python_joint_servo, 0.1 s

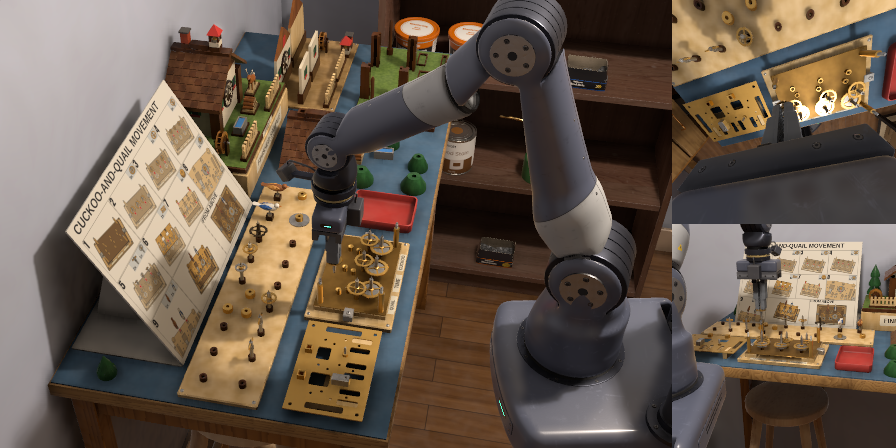R joints 24 28 99 0 53 -10, 422 -160 131, 0 0 -100, -24 -97 0, 5. Torso joints 532. Camera 461 956 1160, -3 -76 -65, -100 3 0
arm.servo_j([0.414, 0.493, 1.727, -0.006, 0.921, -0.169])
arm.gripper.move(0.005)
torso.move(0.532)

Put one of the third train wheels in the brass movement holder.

arm.servo_j([0.471, 0.490, 1.778, -0.013, 0.874, -0.221])
arm.gripper.move(0.000)
